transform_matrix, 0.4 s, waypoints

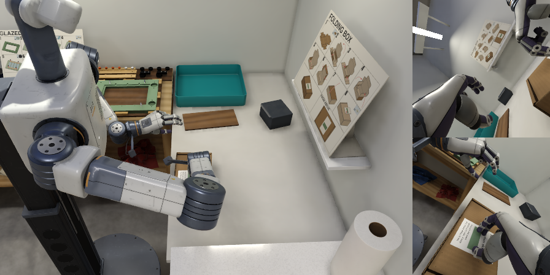R 406 41 881, -8 2 -100, 19 98 1, 33, tips 15 23 124, 24 71 125, 6 71 125, -10 40 66, -22 39 59. L 353 255 952, 78 35 -51, -59 19 -78, 60, tips 15 -9 125, 24 -84 125, 6 -84 125, -10 -40 66, -22 -39 60. Base. Camera 328 -779 1854, 11 72 -68, 99 -15 1
right matrix: -0.978 0.192 -0.081 0.406 0.191 0.981 0.023 0.041 0.084 0.007 -0.996 0.881; gripper: 0.033; thumb: 0.015 0.023 0.124; index: 0.024 0.071 0.125; middle: 0.006 0.071 0.125; ring: -0.010 0.040 0.066; little: -0.022 0.039 0.059
left matrix: 0.176 -0.595 0.785 0.353 -0.918 0.190 0.349 0.255 -0.356 -0.781 -0.512 0.952; gripper: 0.060; thumb: 0.015 -0.009 0.125; index: 0.024 -0.084 0.125; middle: 0.006 -0.084 0.125; ring: -0.010 -0.040 0.066; little: -0.022 -0.039 0.060
base: 0.000 0.000 0.000

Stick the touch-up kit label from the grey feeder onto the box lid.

right matrix: -0.978 0.192 -0.083 0.386 0.191 0.981 0.021 0.044 0.085 0.005 -0.996 0.896; gripper: 0.034; ring: -0.010 0.041 0.065; little: -0.021 0.039 0.059
left matrix: 0.185 -0.594 0.783 0.353 -0.917 0.182 0.355 0.255 -0.354 -0.783 -0.511 0.952; gripper: 0.059; thumb: 0.015 -0.010 0.125; little: -0.021 -0.039 0.060
base: 0.000 -0.001 0.000
